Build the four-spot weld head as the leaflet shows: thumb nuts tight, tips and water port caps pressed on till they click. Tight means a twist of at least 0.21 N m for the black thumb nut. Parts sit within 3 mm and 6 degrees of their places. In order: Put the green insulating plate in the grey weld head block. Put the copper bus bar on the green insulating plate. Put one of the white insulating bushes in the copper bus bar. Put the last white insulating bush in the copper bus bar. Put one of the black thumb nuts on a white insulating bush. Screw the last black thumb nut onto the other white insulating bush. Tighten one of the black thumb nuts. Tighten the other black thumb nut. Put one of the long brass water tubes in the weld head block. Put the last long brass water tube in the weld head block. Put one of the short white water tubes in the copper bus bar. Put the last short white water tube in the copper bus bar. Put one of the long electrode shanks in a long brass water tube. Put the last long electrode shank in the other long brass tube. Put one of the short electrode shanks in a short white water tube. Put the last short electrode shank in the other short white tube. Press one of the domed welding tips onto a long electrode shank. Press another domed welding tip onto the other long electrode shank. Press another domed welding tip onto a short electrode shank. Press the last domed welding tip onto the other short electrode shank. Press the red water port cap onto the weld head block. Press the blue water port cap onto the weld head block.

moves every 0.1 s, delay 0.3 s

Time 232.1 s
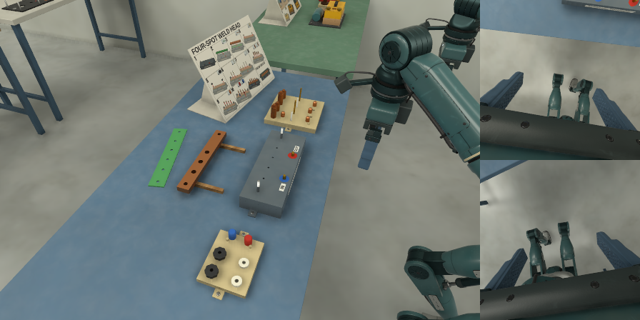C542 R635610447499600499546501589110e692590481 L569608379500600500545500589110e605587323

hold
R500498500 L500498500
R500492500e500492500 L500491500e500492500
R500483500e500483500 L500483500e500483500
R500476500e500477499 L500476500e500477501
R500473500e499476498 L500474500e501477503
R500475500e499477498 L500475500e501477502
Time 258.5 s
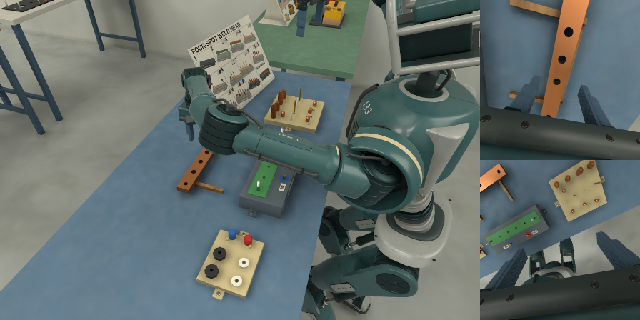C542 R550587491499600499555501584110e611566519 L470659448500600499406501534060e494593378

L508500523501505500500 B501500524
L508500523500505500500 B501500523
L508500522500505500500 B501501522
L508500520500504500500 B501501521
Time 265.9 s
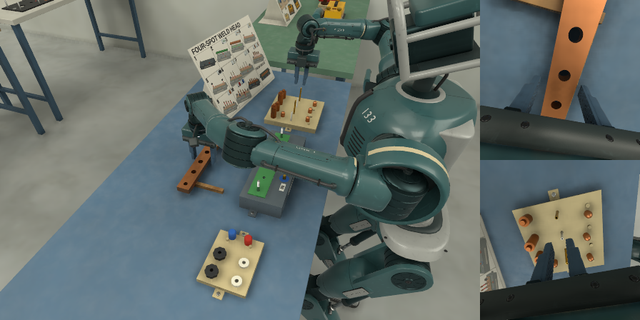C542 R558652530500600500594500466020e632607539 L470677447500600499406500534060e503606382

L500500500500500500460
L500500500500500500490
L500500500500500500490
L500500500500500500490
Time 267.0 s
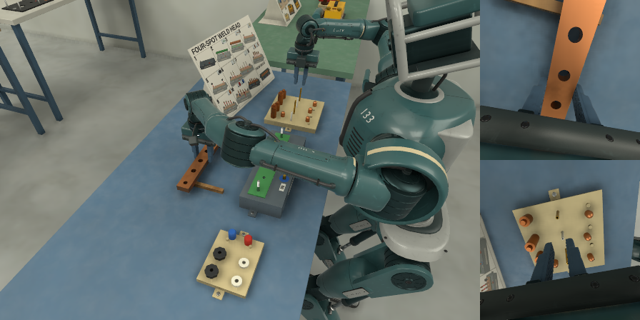C542 R558652530500600500594500466020e632607539 L471673446500600499406501534040e503602380

L546474492e503474482
L547479492e504477485
L546479492e504481488
L544480493e505482491
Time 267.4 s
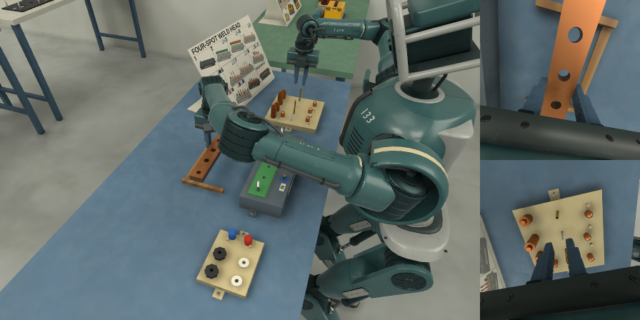C542 R558652530500600500594500466020e632607539 L486661444500600499406500533040e503591372

L539481494e505484492
L532483495e505486496
L525486496e504489497
L516489498e503493499
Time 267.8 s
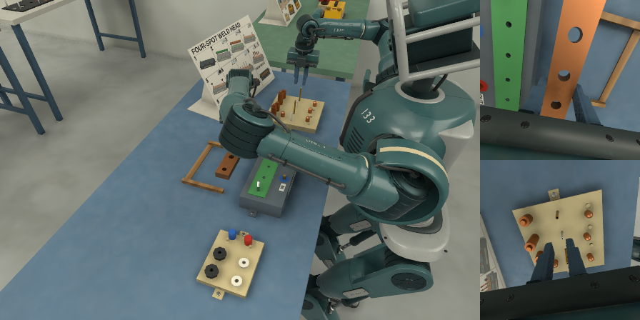C542 R558652530500600500594500466020e632607539 L504655441500600499406500533040e505584367

L507492499e502496499
Le501498499
hold
hold
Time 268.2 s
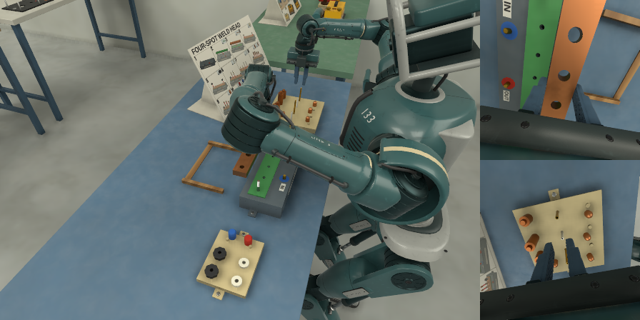C542 R558652530500600500594500466020e632607539 L513652439500600499406500534040e506581367

L508497498
L515500495
L520502493e502496498
L519501493e502495498
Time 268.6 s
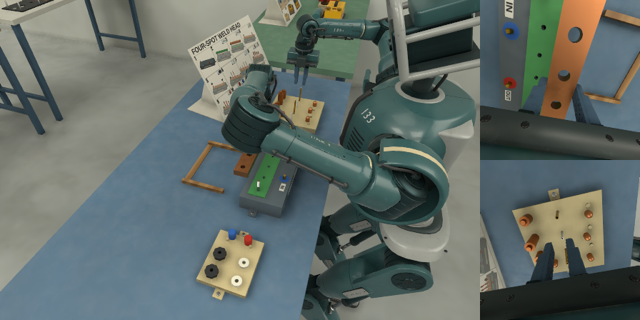C542 R558652530500600500594500466020e632607539 L513652439500600499406500534040e506581366

L518501493e502496499
L516501494e501497499
L510503496e500500500
L504505499e499502501
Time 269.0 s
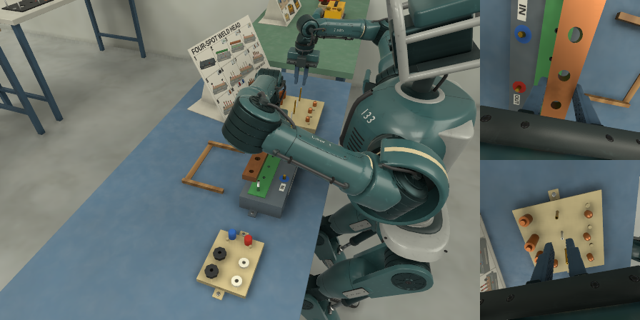C542 R558652530500600500594500466020e632607539 L521655436500600499406500533040e506581366

L501509500e499504503
L500513500500500499500e498506504
L501513500e498506504
L500510500e499504503
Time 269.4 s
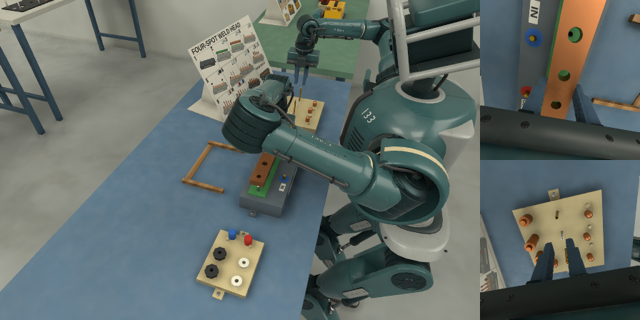C542 R558652530500600500594500466020e632607539 L524659435500600499406500534040e506582366

L501506499e500502502
L501502499e499503500
L500498500e500501501
Le501499500
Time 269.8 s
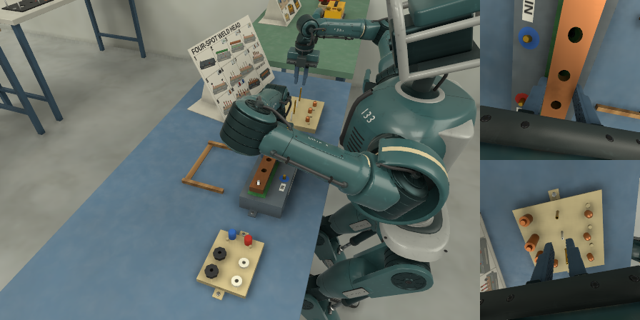C542 R558652530500600500594500466020e632607539 L524666435501600499406501533040e505585368

hold
hold
L501495499
hold
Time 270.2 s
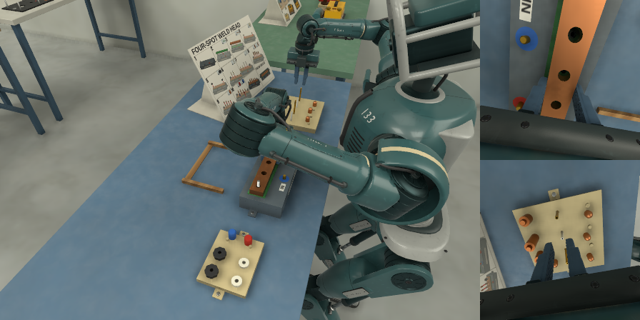C542 R558652530500600500594500466020e632607539 L524667435501600499406501533040e505585368

hold
hold
L500500500500500500514
L500500500500500500512
L501502499500500500500
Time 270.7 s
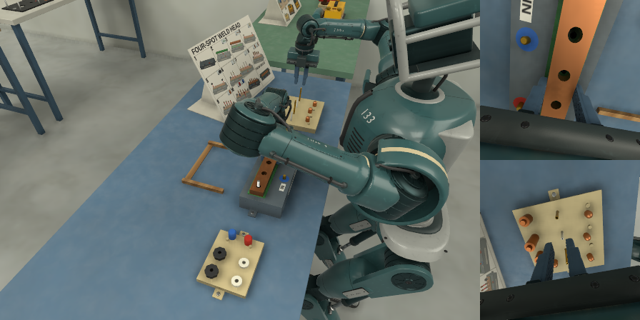C542 R558652530500600500594500466020e632607539 L524667435501600499406501534040e505585368

hold
hold
L500500499
hold
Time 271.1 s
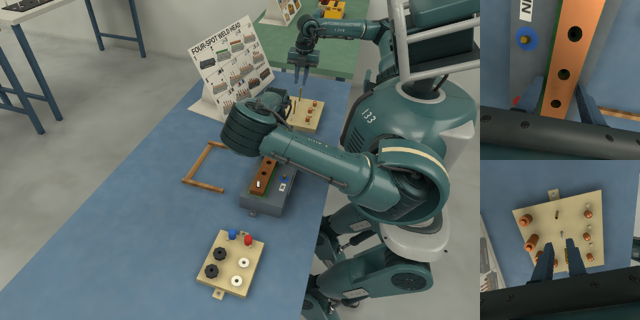C542 R558652530500600500594500466020e632607539 L524667435500600500406500534052e505585368

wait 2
L500486499
L499473496500500500488
L495469482
L492474467e504486461
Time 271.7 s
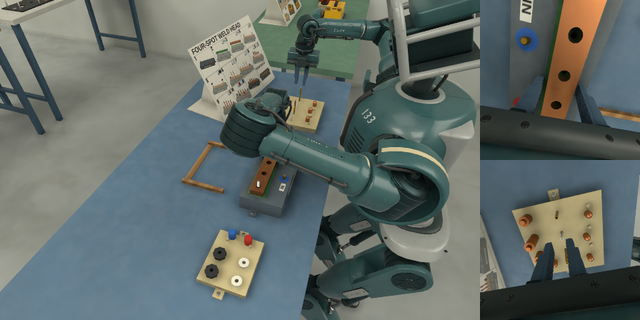C542 R558652530500600500594500466020e632607539 L524667435501600500406501534052e505585367

L489485455e504491450
L487495449
L486500447
L486500447
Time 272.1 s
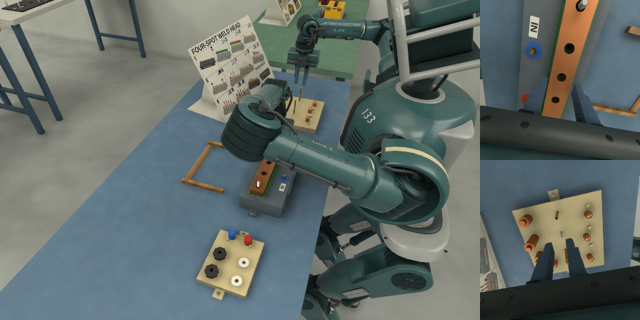C542 R558652530500600500594500466020e632607539 L522655426500600500406500533040e506579352

L487500447
L487501447e520512445
L486500447
L486500448
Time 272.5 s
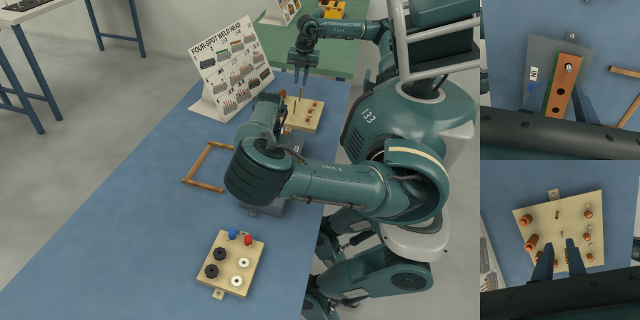C542 R558652530500600500594500466020e632607539 L516655404501600500406501534040e510584328

L486500447
L486500447
L485500447
L486502447
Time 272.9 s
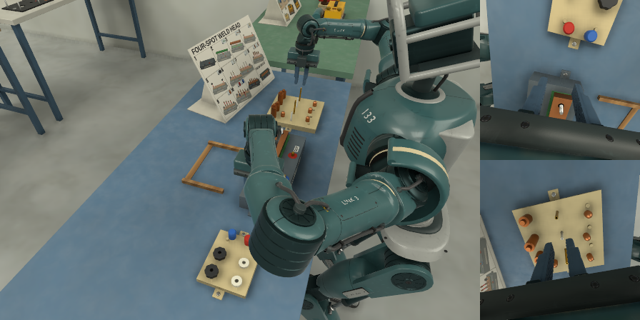C542 R558652530500600500594500466020e632607539 L511655382501600501406501534040e521592305

L487510452
L489519460
L493526476
L497527491
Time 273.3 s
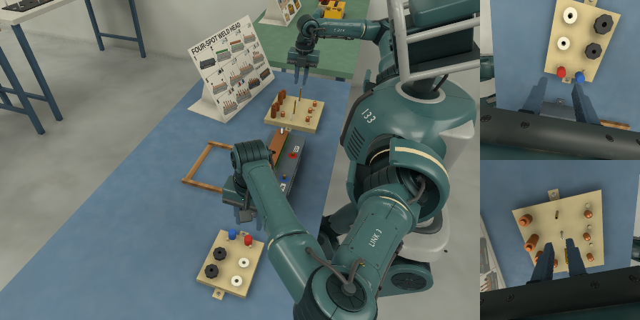C542 R558652530500600500594500466020e632607539 L505656360501600501406501534040e536606290

L499517499499500501500
L499506500
hold
L500500500
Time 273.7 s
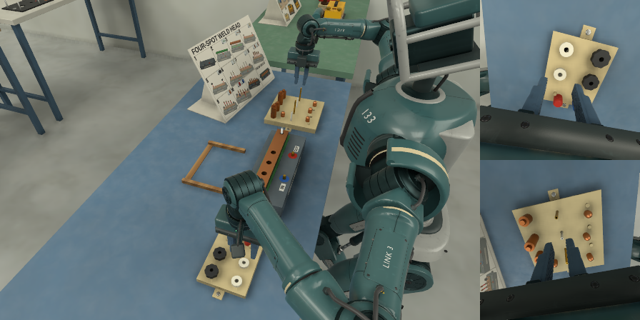C542 R558652530500600500594500466020e632607539 L503666352502600500406501534040e540610287

L500502500
L501512501
L501523502
L501528502
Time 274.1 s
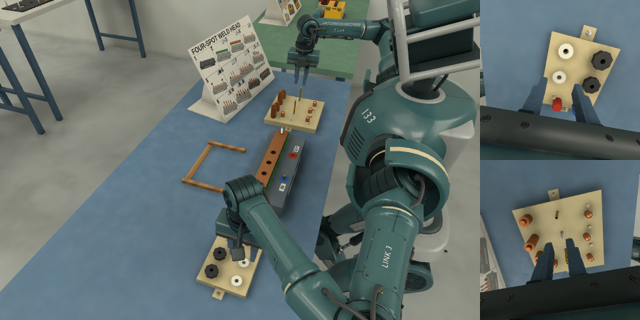C542 R558652530500600500594500466020e632607539 L503667352501600500406501534040e540610287

L501525501
L501515501
L500505500
hold
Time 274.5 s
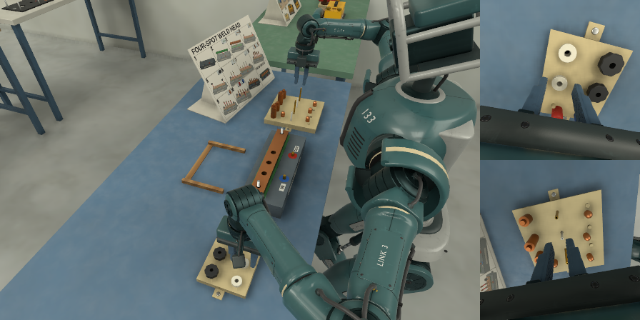C542 R558652530500600500594500466020e632607539 L503677353501600500406501534040e539611288

hold
L500500500500500500460
hold
hold
hold
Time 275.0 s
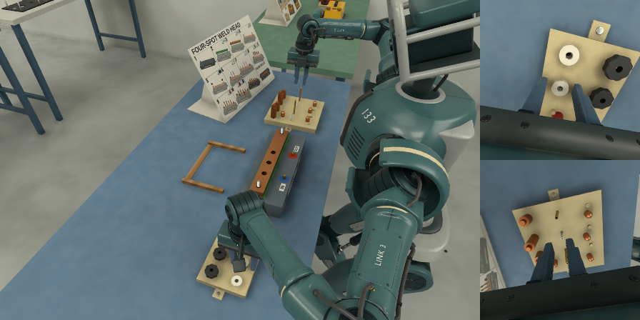C542 R558652530500600500594500466020e632607539 L503678353501600500406501534040e539611288

hold
hold
L500497500
L500486500
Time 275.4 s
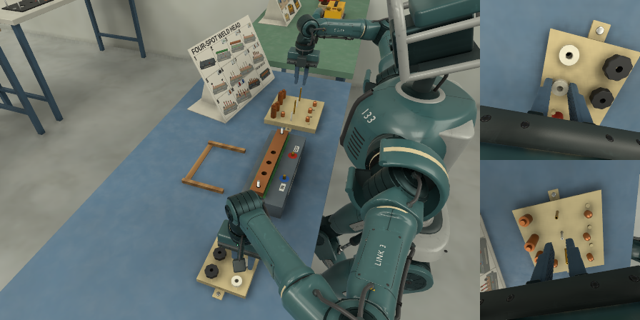C542 R558652530500600500594500466020e632607539 L503678353501600500406501534025e539611288

L500472500
L500458500
L501451503
L504454515
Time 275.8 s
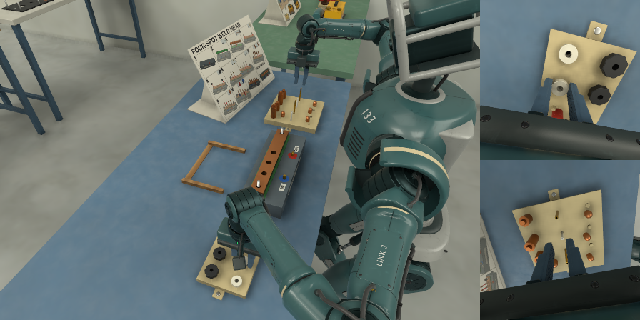C542 R558652530500600500594500466020e632607539 L503672353501600500406501534025e540611288

L508464530
L512480543e468470525
L514493550
L515500553
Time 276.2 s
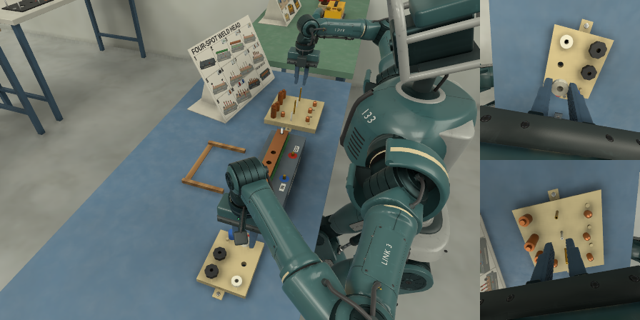C542 R558652530500600501594500466020e632607539 L505654359500600500406501534025e535606291

L515501554
L515500554e467475548
L515500554e471475552
L515501554
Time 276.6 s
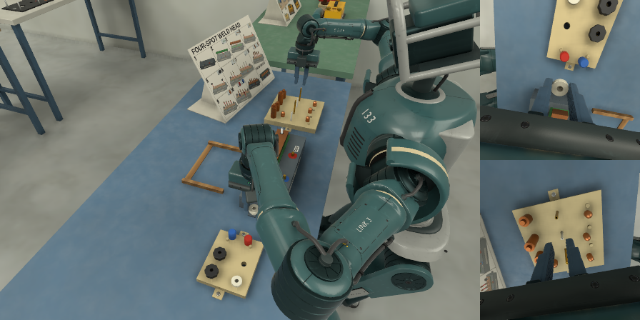C542 R558652530500600501594500466020e632607539 L511652380500600499406501534025e520594306

L515501554
L515500554
L515500555e487489559
L515500555e492490559
